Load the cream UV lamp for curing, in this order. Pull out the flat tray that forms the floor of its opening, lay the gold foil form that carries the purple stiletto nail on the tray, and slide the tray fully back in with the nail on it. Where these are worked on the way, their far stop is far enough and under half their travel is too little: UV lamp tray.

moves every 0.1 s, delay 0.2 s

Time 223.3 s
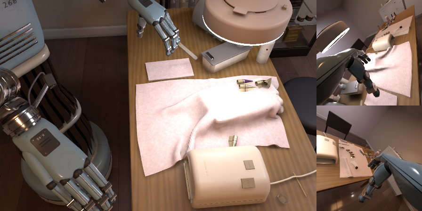C553 R464635302500600500577500436108t516523626i525655627m507655627r489656622l472656603e367616305 L499651429500600500424500565108t516477626i525345627m507345627r489344622l472344603e437619521

hold
R500502500e501505501 L500502500
R500509500e503516503 L500508500e500507500
R500517500e504528504 L500516500e505493506
R500523500e504533504 L501522501e514464513
R500527500e504535504 L501526501e523443510
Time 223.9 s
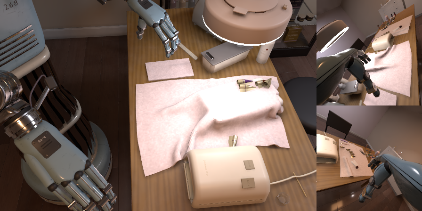C553 R464640302500600500577500436108t516523626i525655627m507655627r489656622l472656603e368623306 L499654429500600500424500565108t516477626i525345627m507345627r489344622l472344603e438619522

R500526500e504534503 L500525500500500500500e524447501
R500523499e505531502 L499523499e521460493
R500521500e505529501 L499521500e519469488
R500520500e505528501 L499522499500500501500e516481487
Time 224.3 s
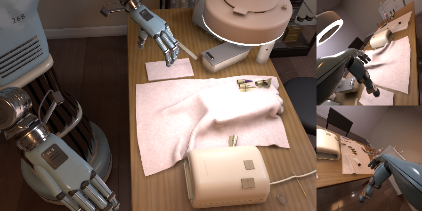C553 R464650302500600500577500436108t516523626i525655627m507655627r489656622l472656603e369635307 L499664429500600501424500565108t516477626i525345627m507345627r489344622l472344603e445601524

R500519500e505527501 L499523498501500502500e512499490
R499519500e506526501 L500523499e507512493
R499516501e507527501 L501522500501500501500e504516496
R499512501e509525500 L500518500501500501500e501516497
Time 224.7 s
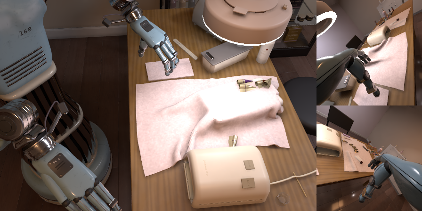C553 R464660302500600500576500436108t516523626i525655627m507655627r489656622l472656603e371651308 L499676429498600501424498565108t516477626i525345627m507345627r489344622l472344603e452595518

Re508517501 L501510500e500511499
R500500500 L500503500e500504500
Le500500501
hold
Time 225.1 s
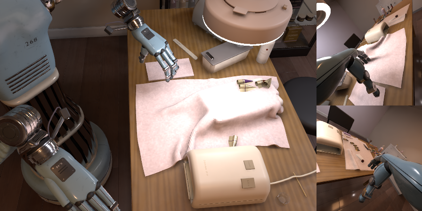C553 R464663302500600500577500436108t516523626i525655627m507655627r489656622l472656603e374658308 L499681429498600502424497565108t516477626i525345627m507345627r489344622l472344603e453600518

hold
hold
Rt509506502i500505498m500502500
Rt539530499i501514493m500516498r499506499l500501499
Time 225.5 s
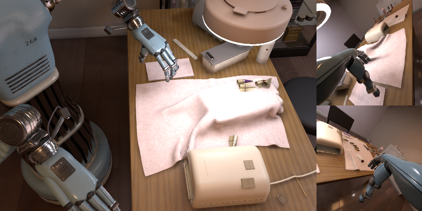C553 R464663302500600500577500436108t516523626i525655627m507655627r489656622l472656603e374658308 L499681429498600502424497565108t516477626i525345627m507345627r489344622l472344603e453600518

Rt560561481i503537475m499538489r497523492l496505496
Rt549582454i503537471m498548477r495534483l490512486
Rt505584439i502525476m498538472r493538471l485519474
Rt481557454i501510487m499520480r495522480l488513482
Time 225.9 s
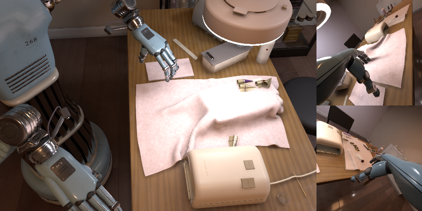C553 R464663302500600500577500436094t580582608i528691605m506695616r486680614l468660599e374658308 L499681429498600502424497565108t516477626i525345627m507345627r489344622l472344603e453600518

Rt482524479i501507490r497510487l493509486
Rt489507496i501502497m500498502l497502495
Rt493498508i502492511m500457535r501484517l499500499
Rt489492516i502476528m500386533r505420541l505462530
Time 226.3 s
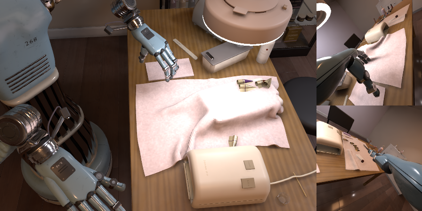C553 R464663302500600500577500436055t564637563i529703589m505715596r480703592l457673581e374658308 L499681429498600502424497565108t516477626i525345627m507345627r489344622l472344603e453600518

Rt483487519i502472530m501361476r509368505l517407525
Rt478485514i502480519m502406439r508384454l522393479
Rt485491507m501467450r504443439l510430448
Rt491495502i500492506m500495483l507480455
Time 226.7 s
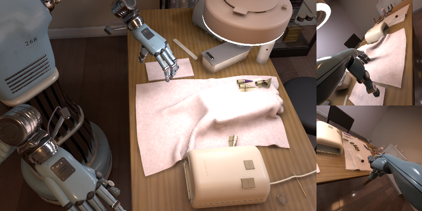C553 R464663302500600500577500436000t544625583i532675622m506567592r489569602l471577603e374658308 L499681429498600502424497565108t516477626i525345627m507345627r489344622l472344603e453600518

Rm500499491l503499485
Rm500500493r500500492l502501494
Rt499499501r500501493 Li499500500m500503501
Rr500501496 Li497500500m499528501r499514504l500504503
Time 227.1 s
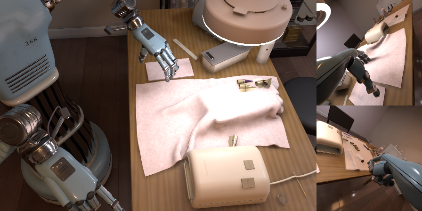C553 R464663302500600500577500436000t535620585i532667627m506563571r490557569l478557560e374658308 L499681429498600502424497565108t516477626i525345627m507345627r489344622l472344603e453600518

Rr500501498 Li494500500m499561489r499553499l502530515
Li493500500m500571467r501581473l507574505
Rr500500499 Lm501550460r501569450l508585470
Lr502534460l505555445
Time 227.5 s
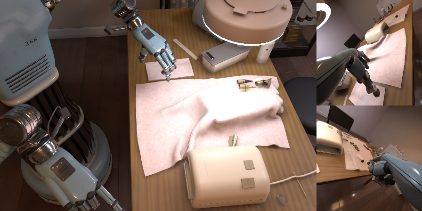C553 R464663302500600500577500436000t534619586i532667627m506562569r491558563l479558557e374658308 L499681429498600502424497565084t516477626i519345627m505407614r488402618l475384619e453600518

Li499500500r501509477l502518461
Lt500501500m500503493l501501483
Lm500502494r501501495l502500497
Lt500500499l501500497
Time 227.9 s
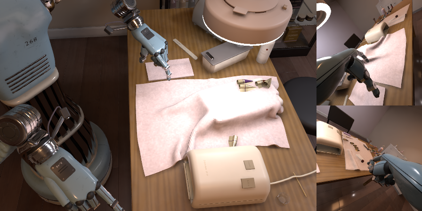C553 R464663302500600500577500436000t534619586i532667627m506562569r491558563l479558556e374658308 L499681429498600502424497565074t516477627i516345627m507429586r490436574l479440566e453600518

Lt500499500
hold
Ll501499499
Lt500499500i500503500
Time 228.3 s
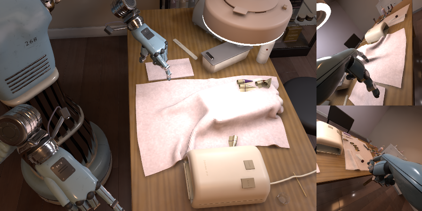C553 R464663302500600500577500436000t534619586i532667627m506562569r491558563l479558556e374658308 L499681429498600502424497565073t516477627i516345627m507431581r491437572l479440564e453600518

R506504506500495498500 L514495499500503496500t500485501i500512500e500504501
R515511513499487497500 L534490499499507490500t500488500i500512500e498514504
R521515516498483496500 L545487498498510486500t500491500i500512500e499519504
R522515517498482495500 L547486498497510485500t500491500i500512500e503520500
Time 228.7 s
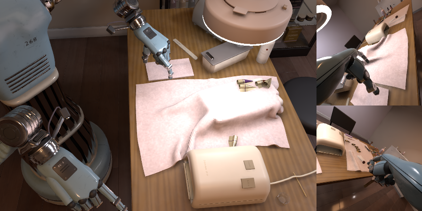C553 R467665305502600500582498443000t534619586i532667627m506562569r491558563l479558556e373660309 L506679428505600502427502569056t516466627i516355627m507431581r491437572l480439563e453603518

R521516517499482494500 L548487498497510485500i500512500e508516497
R522516517499482494500 L548488498497510485500i500512500
R522516517499482495500 L549491497497510485500t500495499i500512500
R521516517499482495500 L549495497496511486500t500491500i500512500
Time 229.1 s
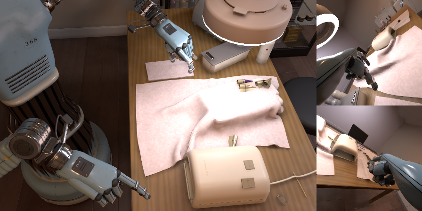C553 R478672312509600499594491468000t534619586i532667628m506562569r491558563l479558556e371663311 L529673427526596495442520579041t516459628i516371627m507431581r491437572l480439563e456608517

R521516516499482494500 L549497496496511486500t500488500i500512500
R521516516499483494500 L550499495497511487500t500488500i500505500
R521518514499484495500 L550501495497511487500t500488499i500505500
R520520511499487496500 L550501496496510487500t500488499
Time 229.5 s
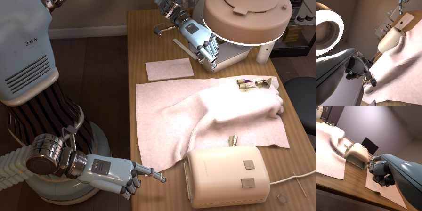C553 R487679320517599500598484494000t534619586i532667628m506562569r491558563l479558556e372664312 L551672425543589485461534586023t517447628i516385627m507430581r491437572l480439563e467615510

R519523508500492497500 L535501496497507490500t499500500r500500499
R518525506500496498500 Lt499499500
R511518503 L501500500500500499500t499499500i500501500
Lt499496500i500502500m501501497r499500497l500500497
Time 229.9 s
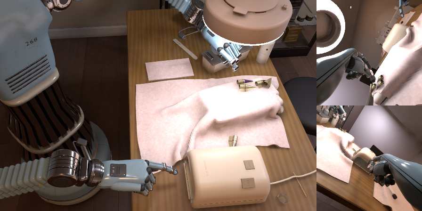C553 R496689324520598502598480508000t534619586i532667628m506562569r491558563l479558556e377665314 L566672423552582476476541588015t517441627i516387627m507430582r491437571l480439563e476623502

L500500500i500502500m501501496r499500496
Lt499500500i500499500m500501500r500500499l501500500
R500501500 Lt499497499i500499500r500500503l501500502
R508508500
R518518499500501500500 Lt499496499
